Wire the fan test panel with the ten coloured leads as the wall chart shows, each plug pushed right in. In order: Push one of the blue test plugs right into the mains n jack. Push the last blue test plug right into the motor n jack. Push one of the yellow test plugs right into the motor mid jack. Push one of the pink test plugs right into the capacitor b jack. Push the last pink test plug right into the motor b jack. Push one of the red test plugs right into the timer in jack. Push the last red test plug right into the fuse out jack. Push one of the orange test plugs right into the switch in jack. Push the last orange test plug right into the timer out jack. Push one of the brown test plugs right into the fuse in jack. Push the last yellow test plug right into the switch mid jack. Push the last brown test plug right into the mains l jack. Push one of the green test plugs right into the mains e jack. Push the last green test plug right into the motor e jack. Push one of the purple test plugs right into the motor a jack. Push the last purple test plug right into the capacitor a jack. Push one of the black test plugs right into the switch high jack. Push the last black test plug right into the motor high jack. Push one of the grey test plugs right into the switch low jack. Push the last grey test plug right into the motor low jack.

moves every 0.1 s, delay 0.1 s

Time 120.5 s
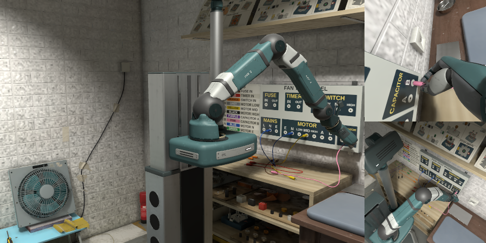C507 R684569607544545578552558437000t507538623i516557625m507544568e585469563

R506501505500500500500
R505500504t509511498i502488497
Rt509512498i502487496m500500499
R505500504t509512497i502486495
R501501502t509509498i501490496
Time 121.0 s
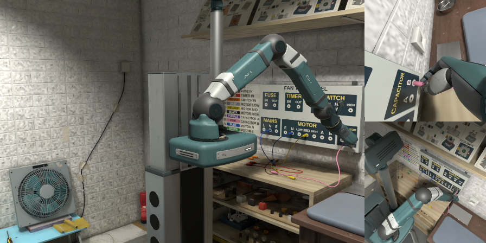C507 R685569607543545578552558437000t507539624i516557626m507544568e585470563

R497502498t509501499i500498498m500500502
R497502498t507494500i499505499m500500505
R497501498t506496501i499502500m500500505
R497495493500501500500t504489500i499510500m500499503
R495489486500502500500t502491500i499508500m500500502
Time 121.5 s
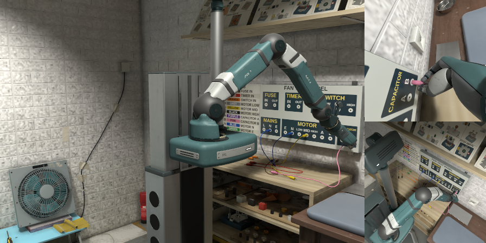C507 R683569607544545578552558437003t514534624i516560625m507544573e585469563

R486488477499502500500t500495500i499505500
R476490470498501499500i500501500
R465497470494498499500
R459505474490493498500
R459510482488489498500
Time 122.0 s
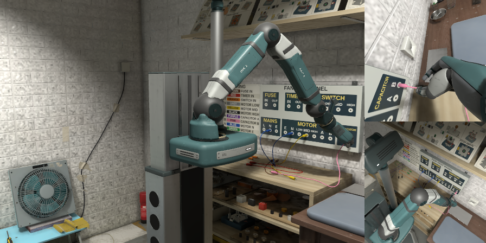C507 R671566593544549575553553434012t515527624i515566625m507544574e577460557

R463512492488487498500
R469511501488486498500
R473510507488485498500
R475510510489485498500
R477510513489485498500
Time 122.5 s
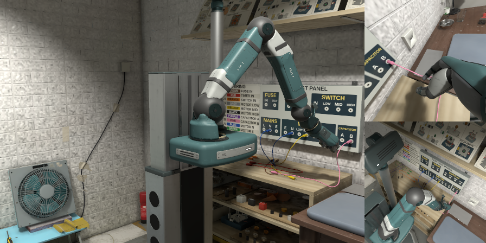C507 R653572591528564572572536440012t515527624i515566625m507544574e572455555

R478509515489484498500
R479509515490484498500
R479508515490484498500
R478509515490484497500
R479509516490484497500
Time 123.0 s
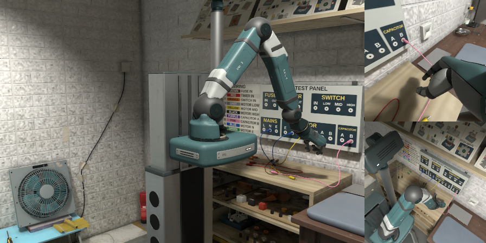C507 R640577598511577563588522458012t515527624i515566625m507544574e570455559

R479509515490484497500
R479508515491484497500
R479508515491484497500
R479509515491483497500
R479509515491483497500
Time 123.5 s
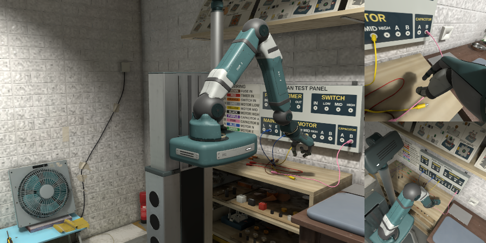C507 R629583605498587550598511484012t515527624i515566625m507544574e569455563

R479508515492483497500
R479508515492483496500
R479508515492483496500
R480508514492484497500
R480509514492484496500
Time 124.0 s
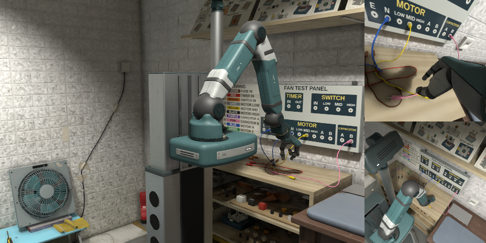C507 R618588612492594533599504515012t515527624i515566625m507544574e567456568

R480511514493483496500
R482513513493484496500
R485515511493486496500
R490518507495489497500
R495519504496493498500
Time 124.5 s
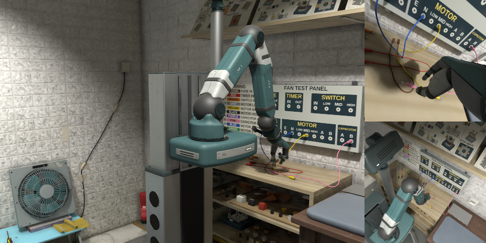C507 R609595617492598517591500542012t515527624i515566625m507544574e567459575

R498513502498496499500
R499505500
hold
hold
hold
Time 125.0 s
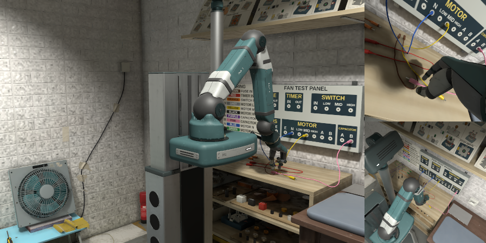C507 R608600617493599514589500546012t515527624i515566625m507544574e570463578

hold
hold
R501499501
hold
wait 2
R500504506499498500500t500505500i500496500
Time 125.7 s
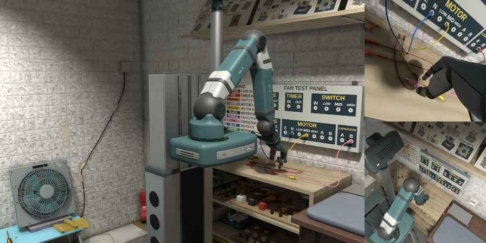C507 R608599618493599514589500546012t515527624i515566625m507544574e570463578

R500507512499496499500
R500509511499496499500t500505500i500496500
R500509507t500505500i500496500
R500506504t500504500i501496500
R500502502t500504500i501496500
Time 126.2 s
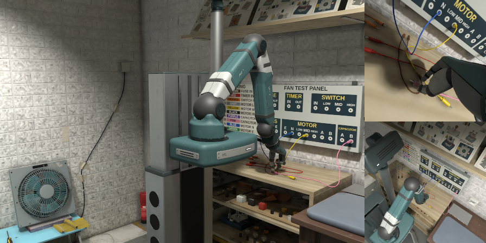C507 R609603622493599512586500551003t515534624i515561625m507544574e571467582

Rt500504500i501496500
Rt500502499i500498499
R500501500t501509497i501491497m500500498
R500502500t499496500i499503500m499500500
R500502500t499495501
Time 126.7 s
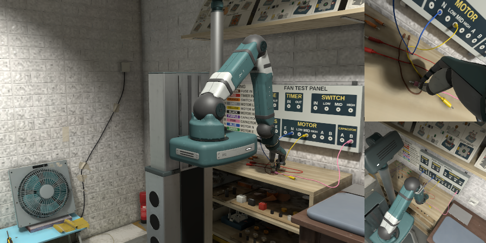C507 R609604622493599513586500551000t516541623i517553624m507544573e572467582

R500503500t500491501i499508501m500500501
R500503500t500495501i499505501
R499503499t500494500i499506500
R499503499
R500503500t500496500i500504500
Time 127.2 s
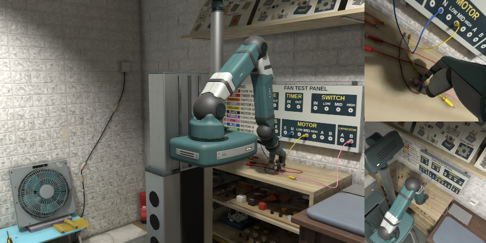C507 R609605622493599513586500551007t515531624i515563625m506544574e573469583

R500503500
R500502500i500503501
Ri499504501
Ri499505501
hold
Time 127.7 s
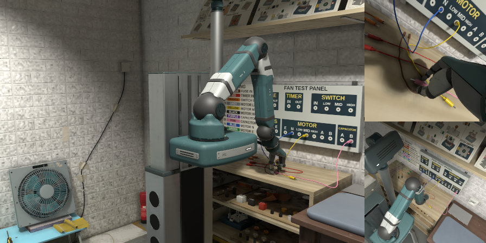C507 R609606622493599513586500551010t515528624i516563625m506544574e573469583

Ri499506501
Ri499507501
R500503500
Rt500499500i499507502
R500503500i499508502
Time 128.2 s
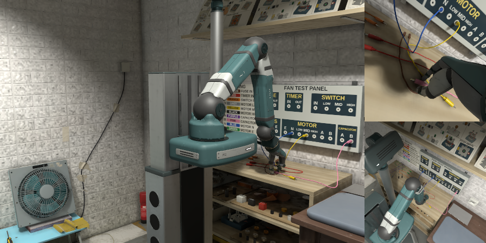C507 R609606622493599513586500551010t515528624i515564624m506544574e573469583

hold
Ri499509502
Rt500499500
Rt500504500i499501501
Rt500505500i500497500
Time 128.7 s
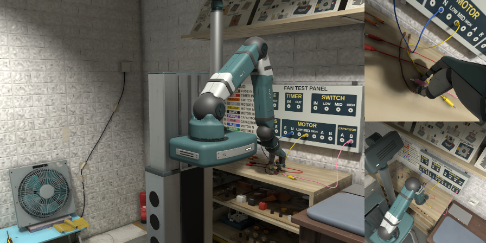C507 R609606622493599513586499551011t515528624i516564625m506544574e573469583

Ri500496500
Rt500504500i500496500
Rt500504500i500496500
Rt500504500i500501500
Rt500504500i500501500
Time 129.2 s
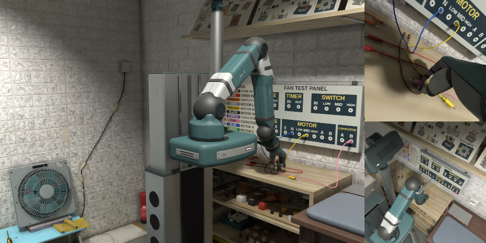C507 R609606623493599513586499551002t515534624i515561626m506544574e573469583

Rt500501500i500497500
Rt500504498i501493498m500500499
Rt501508497i502489497m500500497
R498504499500501501500t501509497i502488496
R499503501503505503500m500500497
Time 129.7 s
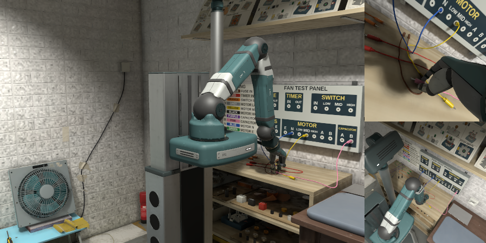C507 R609606623493599513586499550000t516537624i516560625m507544572e573469583

R500502503506510505500t500507498m500500497
R501502504509512505500i502490497m500500497
R502503504510513505500m500500497
R502502504511513504500
R502502505511512504500m500500497
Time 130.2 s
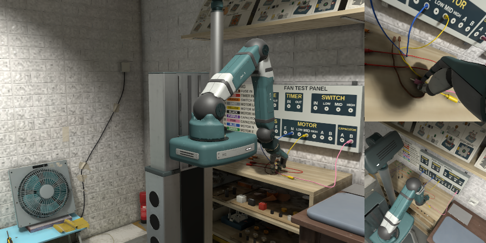C507 R610606625490595529595500533000t516536624i516557625m507544568e574471584

R502503505511511503500
R502502504512511503500m500500497
R502502504513511502500
R502503504513510502500
R502502504513510502500m500501498
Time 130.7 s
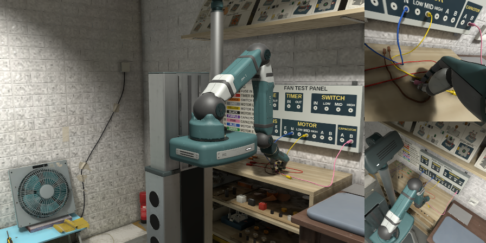C507 R611606628494586551599500512000t516536624i516558625m507544564e577475586

R502503505514509501500
R502503505515508500500
R502503504515508500500
R502504504515507500500
R502504505515506499500
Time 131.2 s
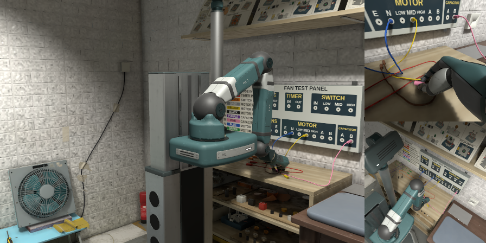C507 R613607631503570572600500496000t516536624i517557625m507545563e580483590

R502504505516505499500
R502504504515505499500
R501503503509503499500t500505498i500495498m500500502
Rt499500500i499500500m500499504
Rt499497500i499503500m500498509
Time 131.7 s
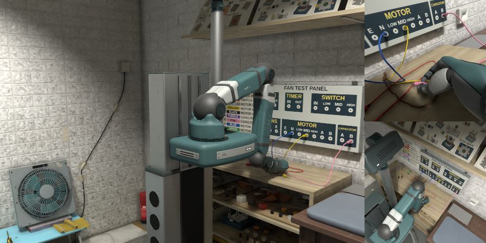C507 R614607633510552585599500488000t516536624i516558625m507545564e583494594

R500501500500500500500t499496501i499504501m500499506
R500502499
R500502498t499497500i499504501m499500502
Rt498497500
Rm500500502
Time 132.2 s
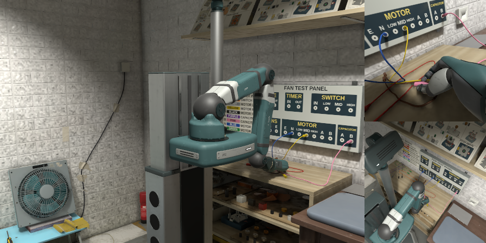C507 R614607633510551585599500488003t516533624i516560625m506543571e584495594

Rt498504500i500497501m500500503
R500501499
Rt499505500i501495500
Rt499504499
R500502500500500500500t499509498i501490497m500500498
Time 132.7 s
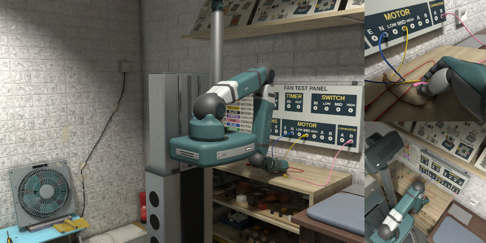C507 R614607633510551585599500488002t516534625i516558626m506543574e584495594

Rt500512496i502487495m500500497
Ri502488496m500500497
Rm500500497
Rm500500497
Rm500500497
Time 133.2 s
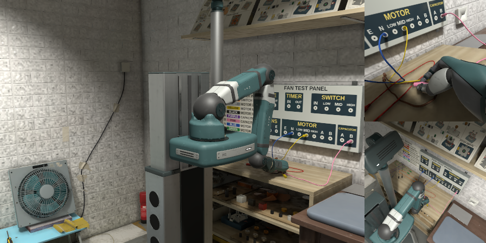C507 R613607633510551585599500488000t517535625i517556626m506543570e584495594

hold
R500500500t499513496i501487495m500500497
R500495498t500516495i502485494m500500497
R500490497i502484494m500500497
R500485497t501512496i502489496m500500497
R500484498500500500500t500508498i500492498m500501498
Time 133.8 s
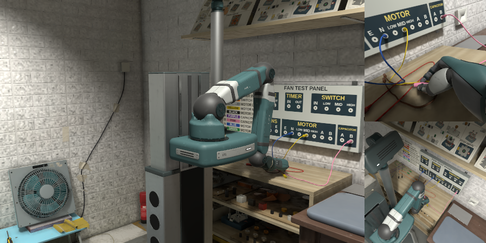C507 R614605632511552585599500488000t515535625i517556626m506543566e583493593

R500489499
hold
hold
hold
R501498499503502503500
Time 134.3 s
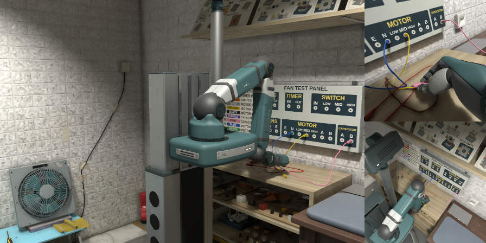C507 R614601632511552585599500487001t515534625i516556626m506544564e582488592

R502496498506504505500
R504493497508506508500
R505492496510508510500t501510497
R505491495512509511500
R505491495513509511500
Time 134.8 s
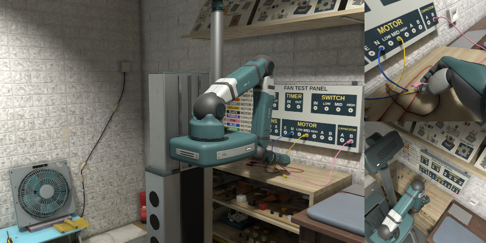C507 R615598631513543590597513480001t515534625i516556626m506544564e582486590

R506491495513509512500
R506491495512509512500
R506490495512509511500
R505489495513509510500
R505489495513509510500
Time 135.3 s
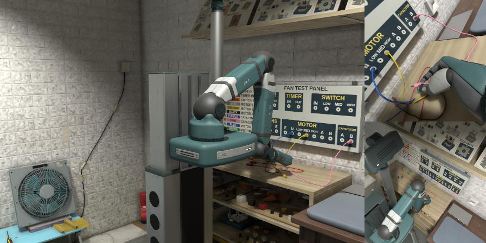C507 R618592629521524595587539470001t515534625i516556626m506544564e581483588

R506488495513509510500
R507487494513509510500
R508486494514509509500
R509484493514509508500
R509482492515509507500
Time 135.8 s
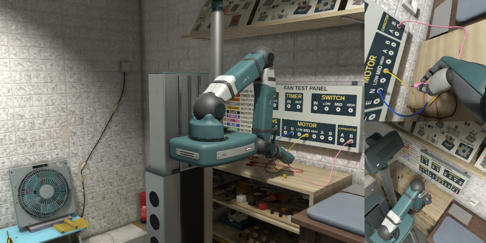C507 R622585626535505594572562470001t515534625i516556626m506544564e580478585

R510480491515509507500
R511479491516509506500
R512478490516509506500
R513477488516509506500
R515473486516509505500
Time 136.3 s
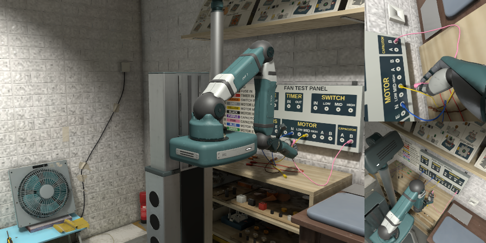C507 R629573621550484585559578480001t515534625i516556626m506544564e578472581

R517469483516509504500
R520465479516510503500
R523463477515510502500
R525464477511509503500t502510497i502491496
R524470479505508504500t502509498i502492497
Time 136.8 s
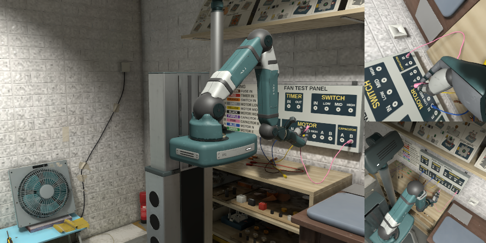C507 R639555610566466567551586495001t515534625i516556626m506544564e574462571

R517486487496504506500
R511502496487500507500
R507510501483497508500
R505513503483496508500t501511497i500490497
R504513504483495508500t502512496i501489496
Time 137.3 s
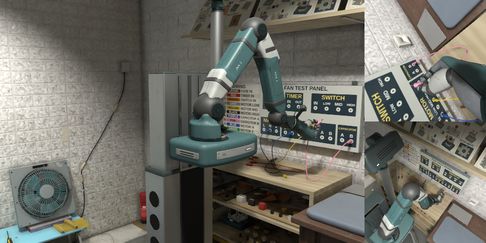C507 R648550605572481567540590482001t515534625i517556626m506544564e567454563

R505513505483494508500t501509497i501492497
R506513506484493508500t502511497i502490497
R508513507484493508500t501510497i501491497
R512512510485492508500t501509497i501492497
R517510514485491508500
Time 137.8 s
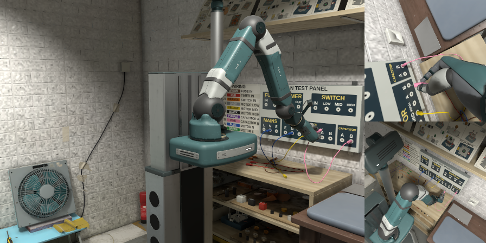C507 R650559609564513576531586459001t515535625i516556626m506544564e566453562

R524509520486491508500t501510497i501491497
R529508524487491508500t501509498i501492498
R528510522489492507500t501510497i501491497
R522511517492494505500t502512497i502490497
R513510510t502513496i502488496
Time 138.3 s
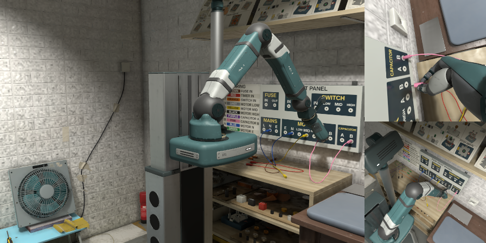C507 R663565619547540578527578444001t515534625i516556626m506544564e573460567

R507508505499499500500t502512497i502490497m500501499
R502505502t501509497i501492497
hold
Rm500500501
hold
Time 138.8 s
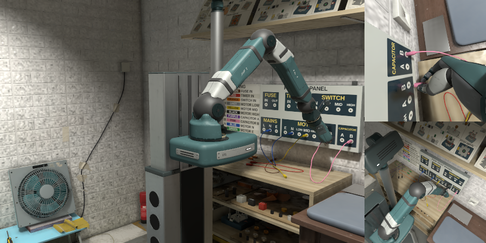C507 R667569623544544579527577442001t515534625i516556626m506545563e577464569

R500500499500501501500
R501500500501503503500
R502500502502505504500t501508498i501493498m500499501
R502500503501503503500
R502500502
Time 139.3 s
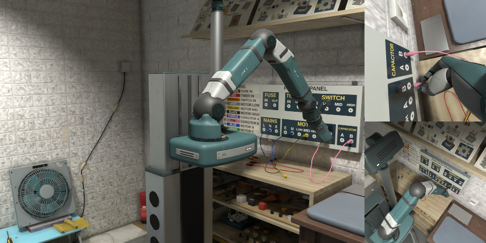C507 R667569623545544577522579442001t515534625i516556626m506545564e577464569

R502499502
R502499502
hold
R501500501
hold
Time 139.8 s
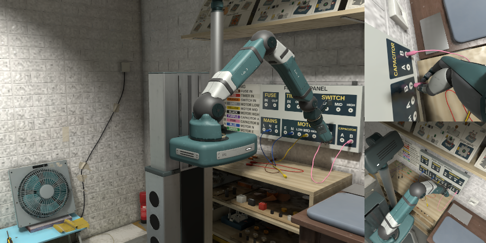C507 R668569624545545577521579442001t515534625i516557626m506544565e578465570

hold
hold
R498500498
R496500497
R496499496500501500500
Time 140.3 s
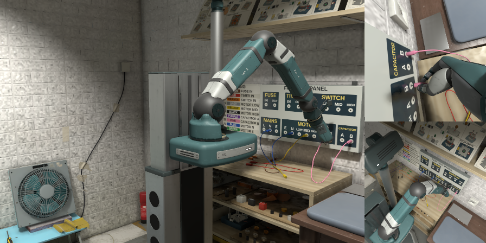C507 R668569624545545577521579442001t515534625i516557626m506544565e578465570

R496499497
R498500498
hold
hold
hold
R500500501
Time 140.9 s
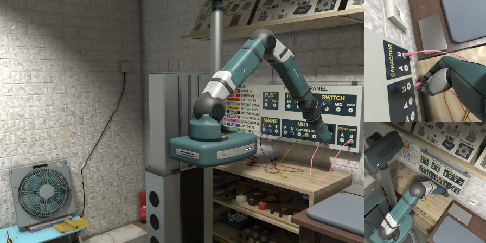C507 R667569623546544577521579442001t515534625i516557626m506544565e577464569

R501501502500499500500
R502501502
R503500502
R503499502
R502499502
